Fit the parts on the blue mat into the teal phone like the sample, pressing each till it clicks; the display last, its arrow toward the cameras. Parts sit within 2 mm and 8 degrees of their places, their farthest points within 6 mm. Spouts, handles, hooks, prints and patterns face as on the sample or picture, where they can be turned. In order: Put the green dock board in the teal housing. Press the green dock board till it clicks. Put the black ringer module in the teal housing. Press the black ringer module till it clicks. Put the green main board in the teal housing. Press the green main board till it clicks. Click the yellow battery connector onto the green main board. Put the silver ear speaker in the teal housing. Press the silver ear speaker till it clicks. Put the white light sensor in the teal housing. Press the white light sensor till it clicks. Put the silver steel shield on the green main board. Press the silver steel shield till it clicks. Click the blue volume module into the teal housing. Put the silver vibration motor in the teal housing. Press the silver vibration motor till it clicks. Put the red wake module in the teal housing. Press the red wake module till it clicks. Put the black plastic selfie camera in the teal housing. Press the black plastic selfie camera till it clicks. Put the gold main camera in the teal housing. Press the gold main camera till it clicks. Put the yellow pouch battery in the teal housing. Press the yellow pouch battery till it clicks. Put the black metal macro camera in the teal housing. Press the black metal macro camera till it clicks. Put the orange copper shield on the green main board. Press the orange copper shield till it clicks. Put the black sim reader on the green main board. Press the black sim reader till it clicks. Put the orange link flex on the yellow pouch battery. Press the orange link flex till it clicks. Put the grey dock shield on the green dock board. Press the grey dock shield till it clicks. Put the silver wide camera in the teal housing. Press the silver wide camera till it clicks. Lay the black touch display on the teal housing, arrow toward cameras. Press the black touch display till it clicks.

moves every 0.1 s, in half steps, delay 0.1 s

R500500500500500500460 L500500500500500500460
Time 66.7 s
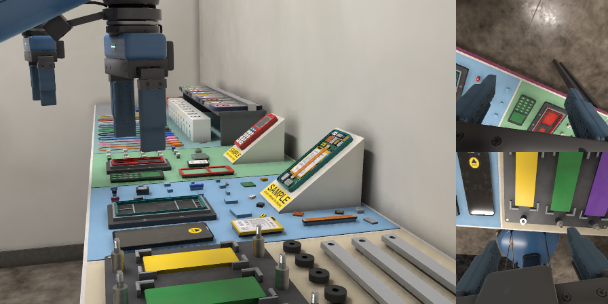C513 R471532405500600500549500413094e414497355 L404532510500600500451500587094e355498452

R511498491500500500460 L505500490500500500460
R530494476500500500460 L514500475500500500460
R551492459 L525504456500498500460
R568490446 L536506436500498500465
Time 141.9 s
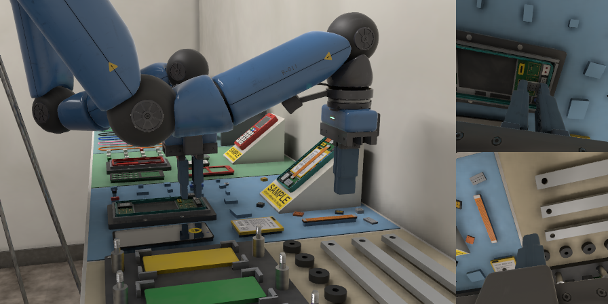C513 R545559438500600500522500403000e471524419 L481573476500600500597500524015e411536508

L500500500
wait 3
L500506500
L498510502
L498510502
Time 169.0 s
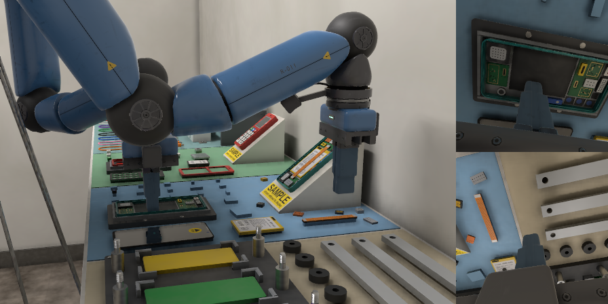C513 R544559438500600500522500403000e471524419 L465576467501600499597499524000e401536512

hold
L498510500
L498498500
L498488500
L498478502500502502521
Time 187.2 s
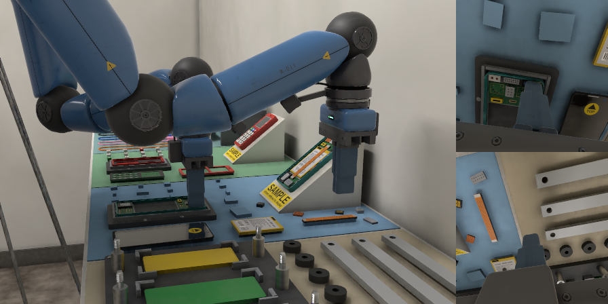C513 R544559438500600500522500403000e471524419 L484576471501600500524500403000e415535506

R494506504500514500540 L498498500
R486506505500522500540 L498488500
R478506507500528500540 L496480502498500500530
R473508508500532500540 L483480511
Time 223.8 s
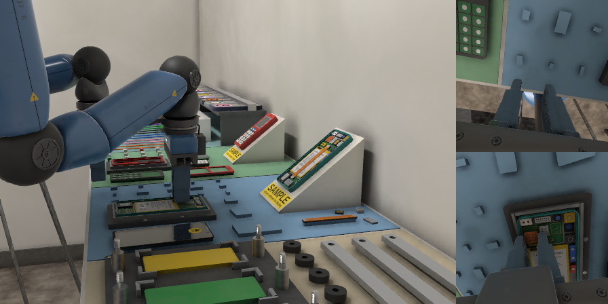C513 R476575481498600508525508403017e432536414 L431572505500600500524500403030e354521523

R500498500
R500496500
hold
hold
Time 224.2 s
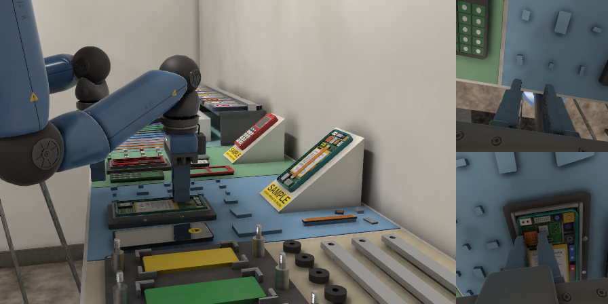C513 R476575481498600508525508403017e432536414 L431572505500600500524500403030e354521523

hold
R504500502
R508500503
R508500503
R506500502
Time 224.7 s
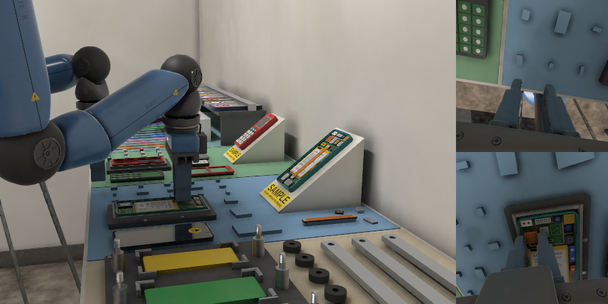C513 R477575481498600508525508403017e432536414 L431572505500600500524500403030e354521523

hold
R502500500500500500506
hold
hold
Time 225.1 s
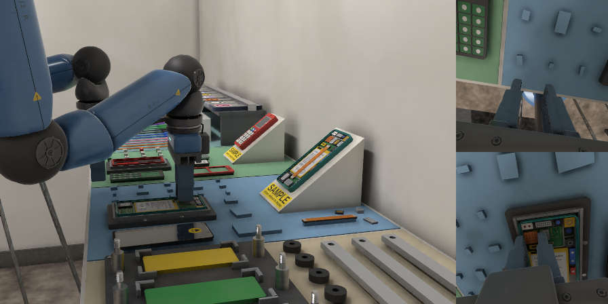C513 R478575481498600508525508403017e433536415 L431572505500600500524500403030e354521523

hold
hold
hold
R500500500498500500500
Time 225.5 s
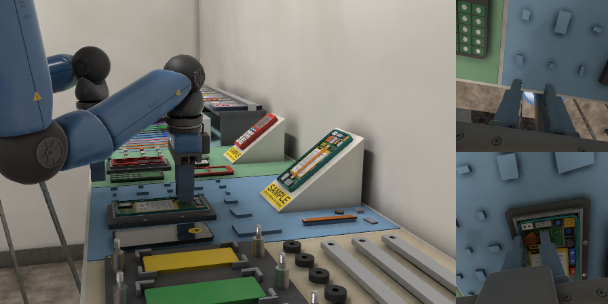C513 R478575481498600508525508403023e433536415 L431572505500600500524500403030e354521523

R506494500492500497500
R510488503486500495500
R506490502488500497500
R502496502
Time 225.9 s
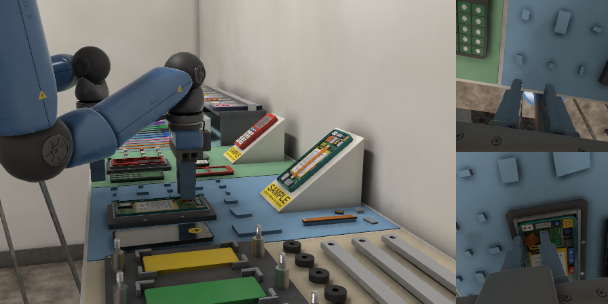C513 R479574481499600502525502403023e434535418 L431572505500600500524500403030e354521523

hold
hold
hold
hold
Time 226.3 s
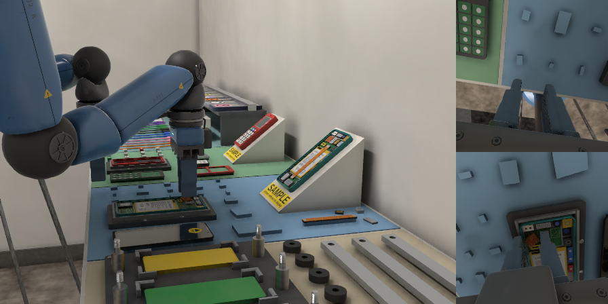C513 R480573482500600500525500403023e435535419 L431572505500600500524500403030e354521523

R500500500500524500500
R500500500500548500500
R500500500500564500500
R500500500500574500500
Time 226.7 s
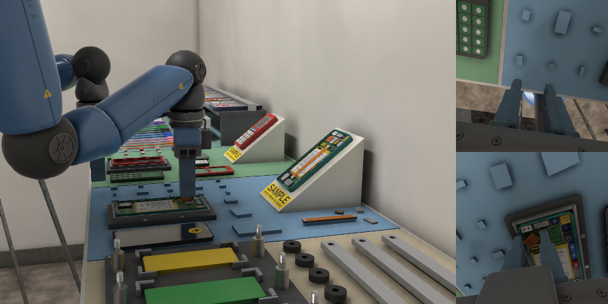C513 R480573482500600500507500400023e435535419 L431572505500600500524500403030e354521523

R500500500500578500500
R500500500500580500500
R500500500500580500500
R500500498500576500500
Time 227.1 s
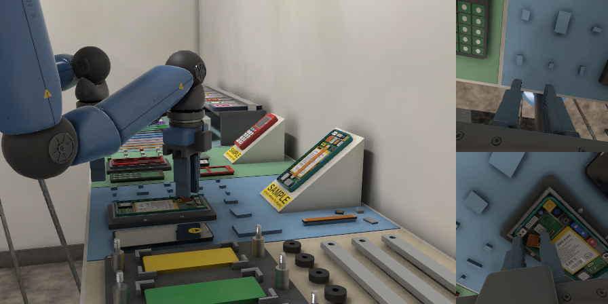C513 R480573482500600500451500413023e435535419 L431572505500600500524500403030e354521523

R500500494500560500500
R501500492500542500500
R501500492500528500500
R500500494500520500500
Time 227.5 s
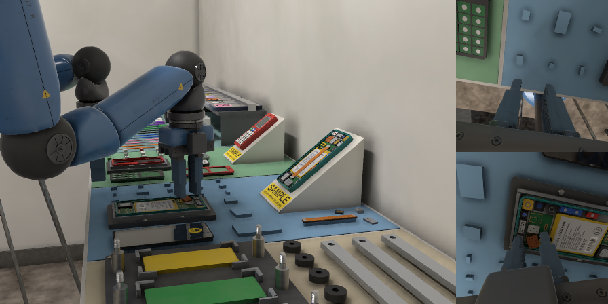C513 R480574481500600500418500443023e435535418 L431572505500600500524500403030e354521523

R500498496500512500500
hold
R500500500
hold
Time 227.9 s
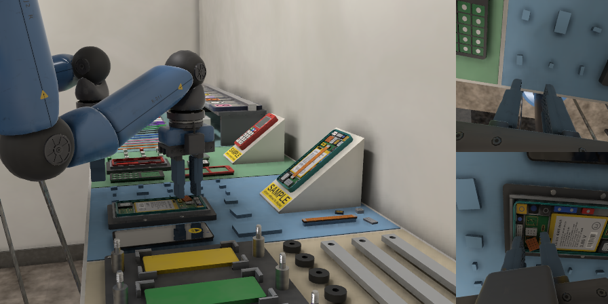C513 R480573480500600500412500452023e434535417 L431572505500600500524500403030e354521523

R500500500498500498500
R500500500492500495500
R500502502486500493500
R502504502487498491500
R502504498488498493500
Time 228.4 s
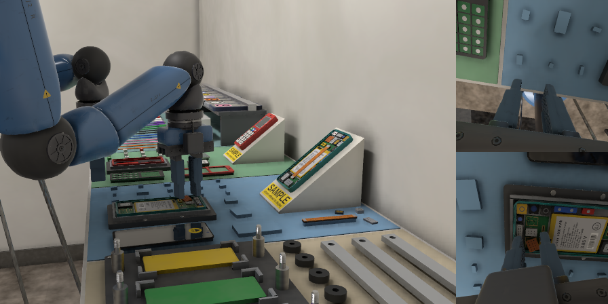C513 R480574480503600495412500452023e435535419 L431572505500600500524500403030e354521523

R500506498
R500506500
R500506498
hold
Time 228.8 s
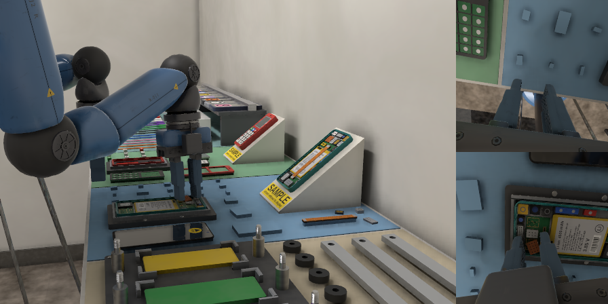C513 R480575480506599490413500451023e435535420 L431572505500600500524500403030e354521523

R500502500
R500500502500500500488 L500500500
hold
R500500500
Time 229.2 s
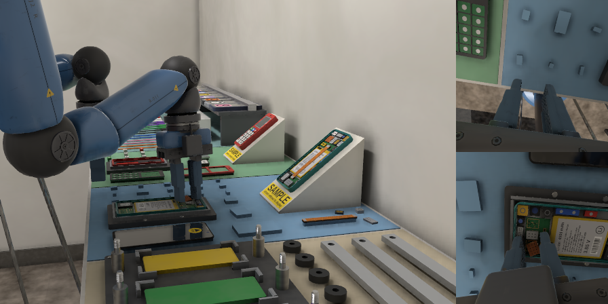C513 R480576480506599490413500451023e435535420 L431572505500600500524500403030e354521523

hold
hold
hold
hold
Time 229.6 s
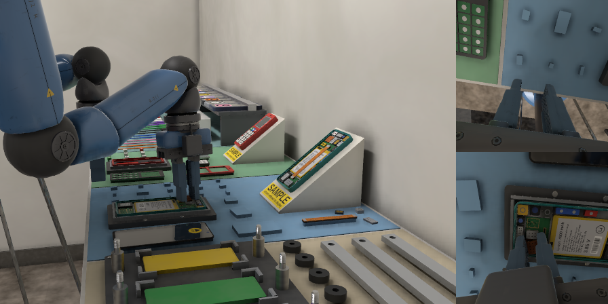C513 R480576480506599490413500451015e435535420 L431572505500600500524500403030e354521523

R500494500500500500495
R500490500
R500484500
R500480500
R500486500
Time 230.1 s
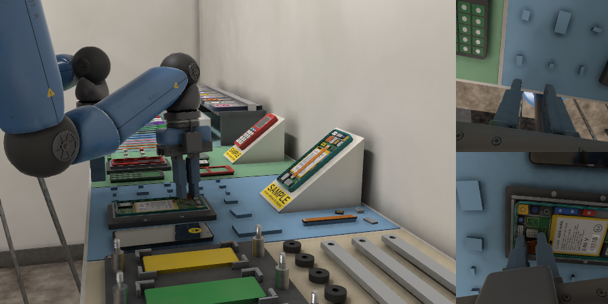C513 R480574480505599490413500451015e435535420 L431572505500600500524500403030e354521523

hold
hold
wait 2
R506498494500504500500
R513498487502506500500
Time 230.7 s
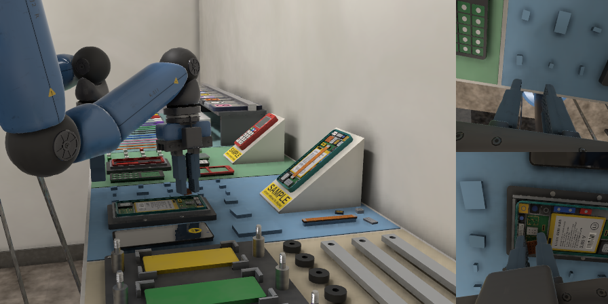C513 R480572480506599490413500451015e435535421 L431572505500600500524500403030e354521523

R519500479504508500500
R526500474504510500500
R532500468504512502500
R532502466506512502500
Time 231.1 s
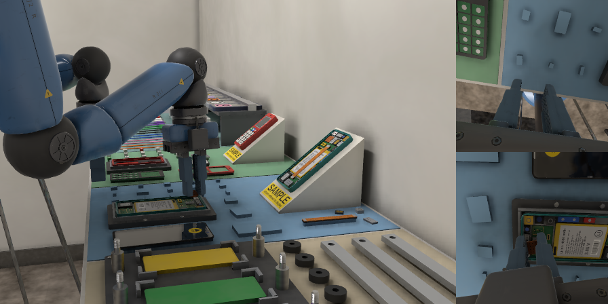C513 R484572475505600492410501457015e435535419 L431572505500600500524500403030e354521523

R532502466506512502500
R532502466504512500500
R534502468504512500500
R534502468506514502500
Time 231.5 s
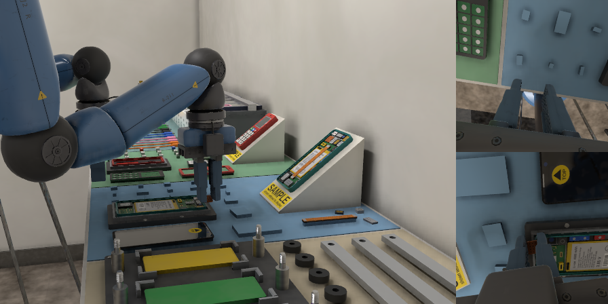C513 R491572468502600496406501465015e436535416 L431572505500600500524500403030e354521523

R530500468506512502500
R526500472504510502500
R521500479502508500500
R515504487502506500500
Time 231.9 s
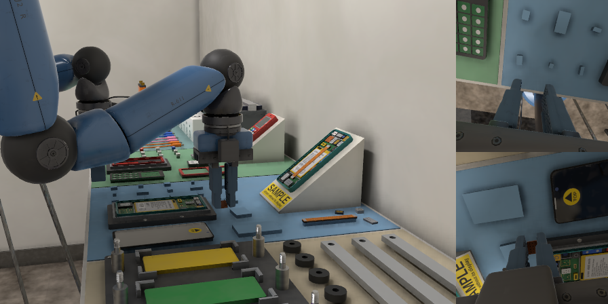C513 R498573461500600500403500474015e437535415 L431572505500600500524500403030e354521523

R506514494
R500526498
R498528500
R500522500
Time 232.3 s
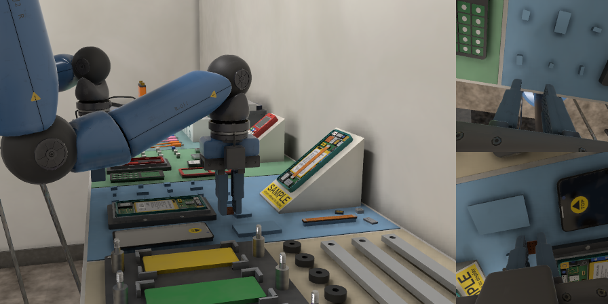C513 R500576459500600500403500476015e436535414 L431572505500600500524500403030e354521523

R500514500
R500506500500500500513
hold
R500500500
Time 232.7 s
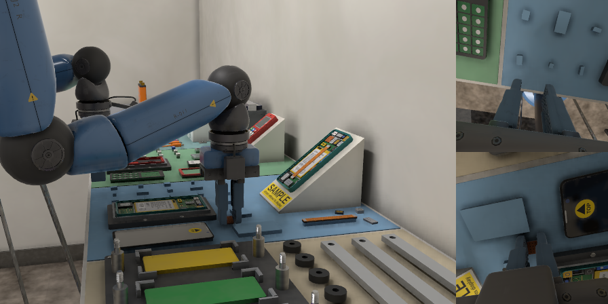C513 R500579459500600500403500476015e436536413 L431572505500600500524500403030e354521523

hold
R500498500
R500488500
R500478500
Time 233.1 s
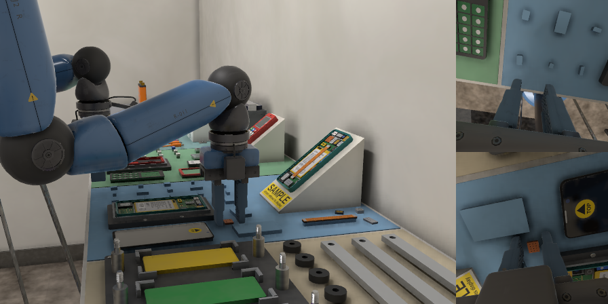C513 R500579459500600500403500476028e436536413 L431572505500600500524500403030e354521523

R497472508
R495474512
R497482510
hold
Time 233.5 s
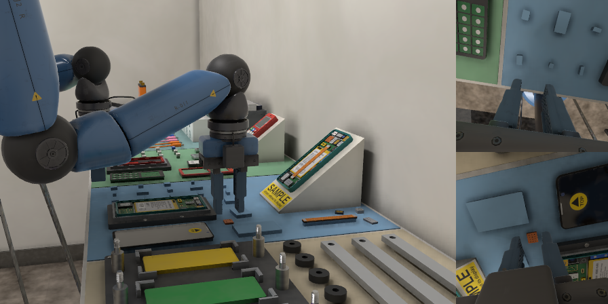C513 R499574461500600500403500476028e437535415 L431572505500600500524500403030e354521523

hold
hold
R500500500500474500494
R500500500500444500500
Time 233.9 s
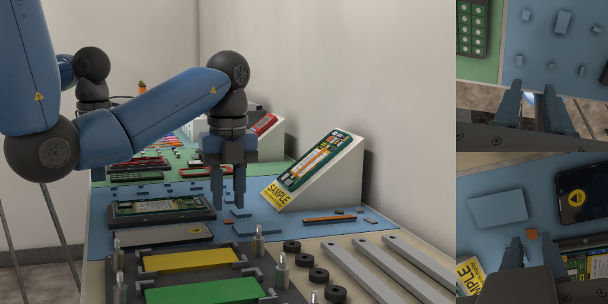C513 R499573461500600500403500474028e437535415 L431572505500600500524500403030e354521523

R500500500500424500500
R500500500500414500500
R500500500500410500500
R500500500500410500500
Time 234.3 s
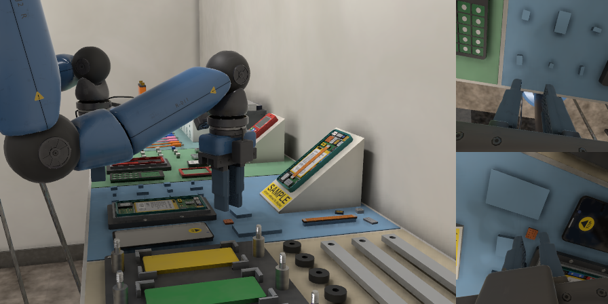C513 R499573461500600500434500425022e437535415 L431572505500600500524500403030e354521523

R500500500500408500500
R500500500500408500500
R500498500500408500500
R500498500500414500500
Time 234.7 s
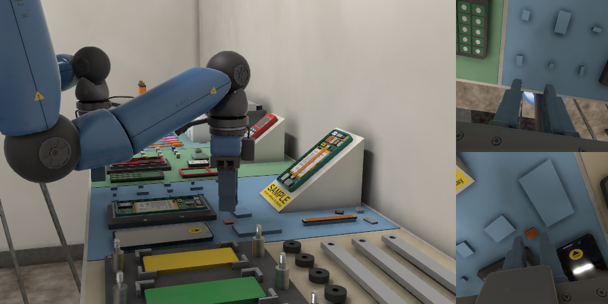C513 R499573461500600500498500400022e437535415 L431572505500600500524500403030e354521523

R504500504500434500500
R506500506500454500500
R505500508500470500500
R504500506500480500500
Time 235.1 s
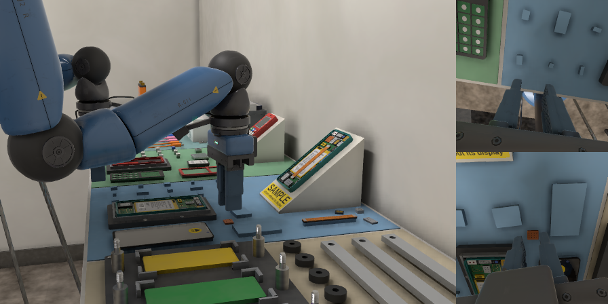C513 R500573462500600500542500409022e438535416 L431572505500600500524500403030e354521523

R502500504500488500500
hold
hold
hold
R500498498500470500506
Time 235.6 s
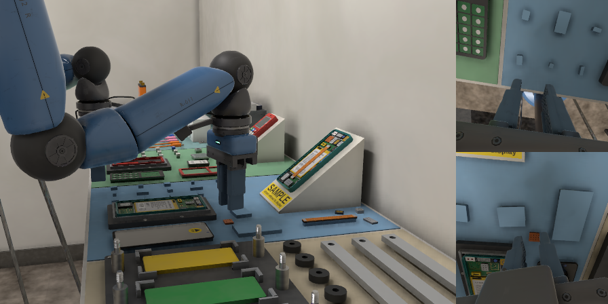C513 R500573463500600500549500413022e439535416 L431572505500600500524500403030e354521523

R500498498500436500500
R500500500500414500500
R500500500500400500500
R500500500500394498500
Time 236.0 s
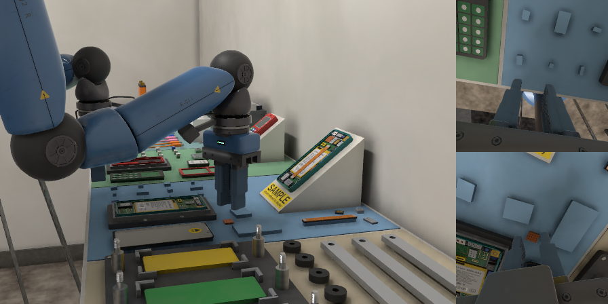C513 R500573463500600500579500439028e439535416 L431572505500600500524500403030e354521523

R500500500500398498500
R496500496500424500500
R495500490500452500500
R495500488500470500500
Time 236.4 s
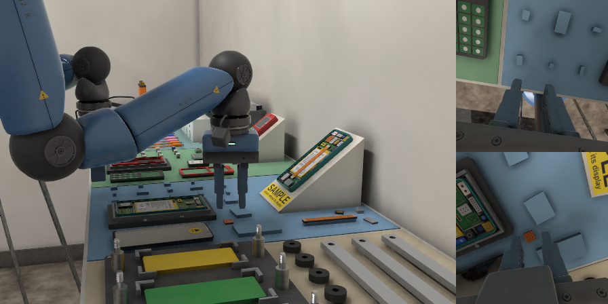C513 R500573462500600500600500505028e438535416 L431572505500600500524500403030e354521523

R497500492500478500500
R498500496500488500500
hold
hold
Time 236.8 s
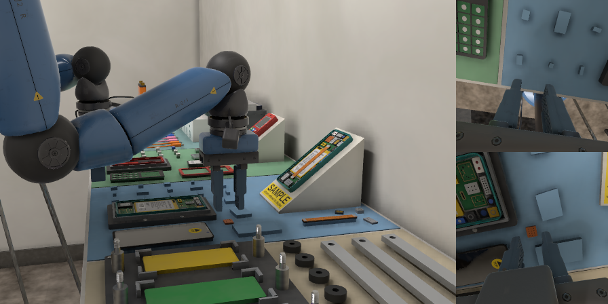C513 R499573460500600500597500523028e437535415 L431572505500600500524500403030e354521523

R500514500
R500528500
R498528500
R500520500
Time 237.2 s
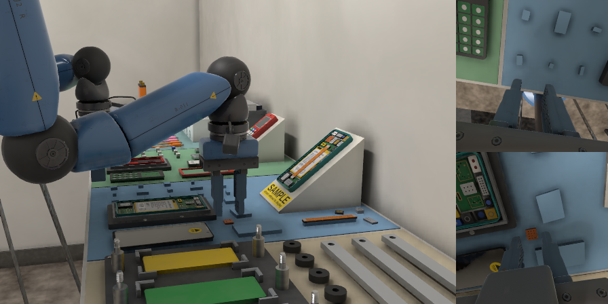C513 R499576460500600500597500523028e437535414 L431572505500600500524500403030e354521523

R500514500
hold
R498502500
R500500500500500500472
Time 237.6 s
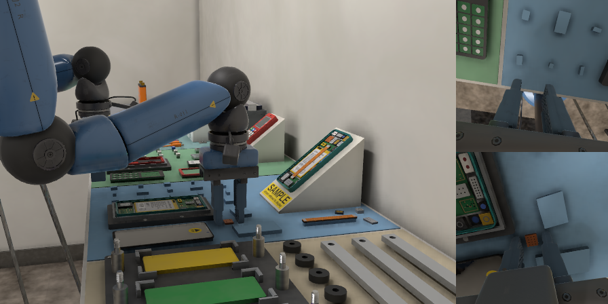C513 R499580461500600500597500523028e436536414 L431572505500600500524500403030e354521523

hold
hold
hold
hold
hold
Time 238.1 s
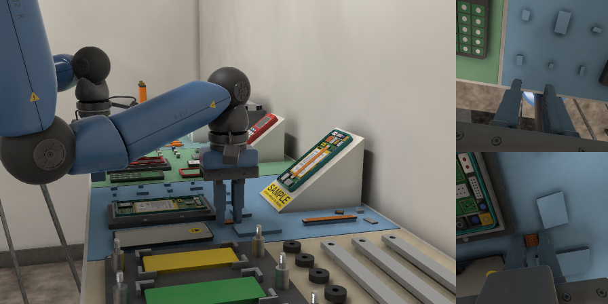C513 R499580461500600500597500523015e436535414 L431572505500600500524500403030e354521523

R500496500
R500474500
R498454502
R487460513
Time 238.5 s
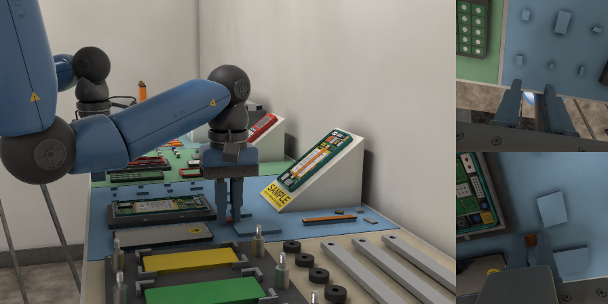C513 R499578460500600500597500523015e436535414 L431572505500600500524500403030e354521523

R472478528
R455492545498498500500
R442498558
R438500562
